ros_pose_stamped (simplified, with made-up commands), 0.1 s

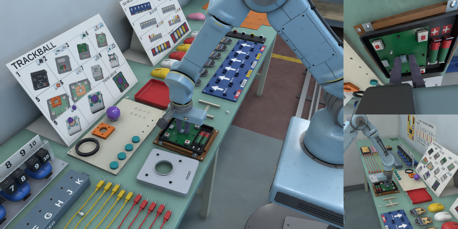R 499 120 35, 0 -1 -100, -100 0 0, 16. Camera 218 753 680, 34 -68 -65, -90 -44 0
pose: {position: {x: 0.4985, y: 0.1202, z: 0.0353}, orientation: {x: 0.708, y: -0.706, z: 0.002, w: 0.003}}
gripper: {position: 0.0161}

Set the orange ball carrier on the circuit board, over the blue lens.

pose: {position: {x: 0.4996, y: 0.1207, z: 0.0388}, orientation: {x: 0.708, y: -0.706, z: 0.002, w: 0.003}}
